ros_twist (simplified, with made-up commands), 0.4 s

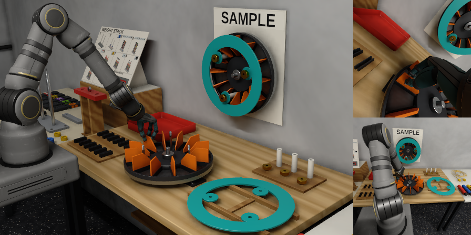R 486 -11 882, 1 14 -99, 100 -9 0, 1, tips 13 32 105, 18 45 106, 3 46 105. Base. Camera -351 -1185 1430, 61 73 -31, 76 -65 -4

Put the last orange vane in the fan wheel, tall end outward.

twist: {linear: {x: 0.001, y: -0.001, z: -0.001}, angular: {x: 0.00, y: 0.00, z: 0.00}}
gripper: {position: 0.002}
thumb: {thumb_x: -0.004, thumb_y: -0.018, thumb_z: 0.005}
index: {index_x: 0.001, index_y: 0.014, index_z: 0.004}
middle: {middle_x: 0.000, middle_y: 0.006, middle_z: 0.001}
cmd_vel: {linear: {x: 0.000, y: 0.000}, angular: {z: 0.000}}
